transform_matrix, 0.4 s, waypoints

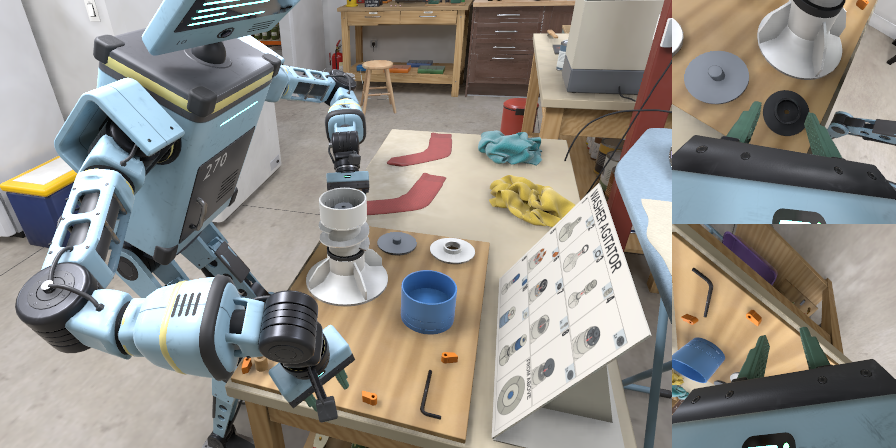R 502 -432 839, 8 33 -94, -62 -72 -30, 44. L 371 118 826, 23 -66 -72, -95 -33 0, 62. Camera 697 -890 1443, -29 81 -51, 95 31 -5
right matrix: 0.781 -0.620 0.078 0.502 -0.607 -0.723 0.329 -0.432 -0.148 -0.305 -0.941 0.839; gripper: 0.044
left matrix: 0.233 -0.945 0.228 0.371 -0.677 -0.326 -0.660 0.118 0.698 -0.001 -0.716 0.826; gripper: 0.062

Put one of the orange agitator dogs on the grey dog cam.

right matrix: 0.535 -0.845 0.002 0.537 -0.836 -0.529 0.145 -0.400 -0.122 -0.079 -0.989 0.839
left matrix: 0.233 -0.945 0.228 0.371 -0.677 -0.326 -0.660 0.118 0.699 0.000 -0.716 0.825
